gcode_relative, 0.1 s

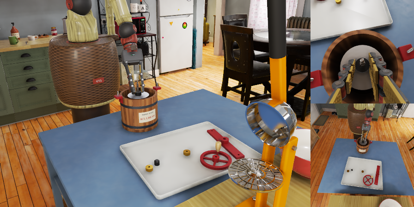R 481 82 1026, 51 -14 -85, -25 -97 0, 28. Base. Camera 1517 -452 1435, -79 48 -38, 53 85 -3

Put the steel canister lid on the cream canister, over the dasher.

G91 G1 X0.0 Y0.0 Z0.0 A0.0 B0.0 C0.0 S38.1
